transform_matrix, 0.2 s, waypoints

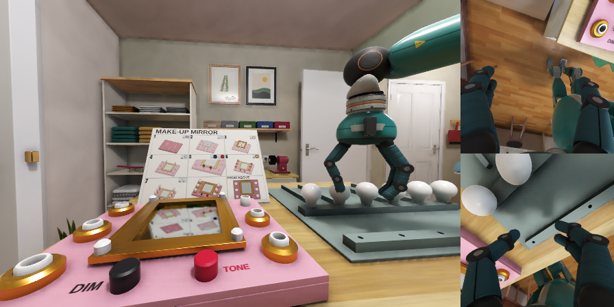R 384 -384 97, 0 0 -100, -75 -66 -1, 54, tips 0 -36 145, 12 35 147, -12 35 147. L 320 301 218, 0 0 -100, 0 -100 0, 126, tips 0 75 145, 12 -74 147, -12 -74 147. Base. Head -20 2. Camera 185 -31 174, 94 -34 -3, -34 -94 0
right matrix: 0.657 -0.754 0.005 0.384 -0.754 -0.657 0.004 -0.384 0.000 -0.006 -1.000 0.097; gripper: 0.054; thumb: 0.000 -0.036 0.145; index: 0.012 0.035 0.147; middle: -0.012 0.035 0.147
left matrix: 1.000 0.000 0.000 0.320 0.000 -1.000 -0.001 0.301 0.000 0.001 -1.000 0.218; gripper: 0.126; thumb: 0.000 0.075 0.145; index: 0.012 -0.074 0.147; middle: -0.012 -0.074 0.147
base: 0.000 0.000 0.000
head: -0.346 0.028

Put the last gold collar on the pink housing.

right matrix: 0.663 -0.749 0.004 0.367 -0.749 -0.663 0.002 -0.433 0.001 -0.004 -1.000 0.097; gripper: 0.055; middle: -0.012 0.036 0.147
left matrix: 1.000 0.000 0.000 0.320 0.000 -1.000 0.000 0.301 0.000 0.000 -1.000 0.218
head: -0.336 0.034
